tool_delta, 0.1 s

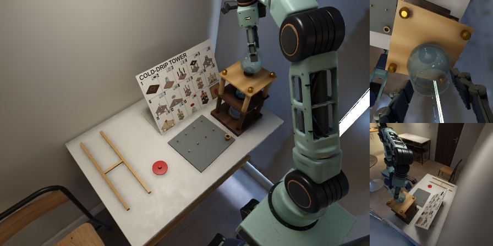R 264 527 741, 34 94 -8, 25 -1 97, 67. Base. Camera 914, 1 80 60, 100 -1 0

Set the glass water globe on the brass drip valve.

R500500500500500500508 B500500500
